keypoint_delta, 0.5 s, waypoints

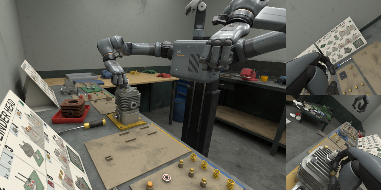R -115 201 767, 0 100 1, 61 1 -79, 6, tips 17 31 108, 25 62 109, 6 44 74, -13 40 66. L 203 62 440, 0 100 0, 77 0 64, 6, tips 17 -30 108, 25 -62 109, 6 -44 75, -13 -40 66. Base. Camera 379, 1 29 96, 100 -4 0

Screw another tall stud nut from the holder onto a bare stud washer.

R500500500504500496497500506t500505500i500495500m500500501r500500501 L500499501497501497504501502t500500500i500501500m500501500r500500499 B500500500
